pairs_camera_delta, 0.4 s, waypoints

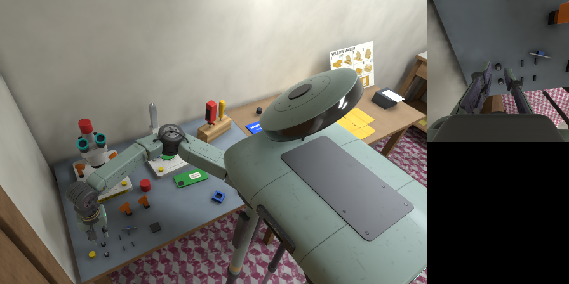R -409 337 1019, -7 72 69, 93 -21 30, 26. Base. Camera 1036, 6 -72 -69

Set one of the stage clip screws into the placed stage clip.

position x=-1 y=+18 z=+20 rotation rx=+0.0 ry=+0.1 rz=+0.0 | base forward=+0 left=+0 turn_left=+0.0
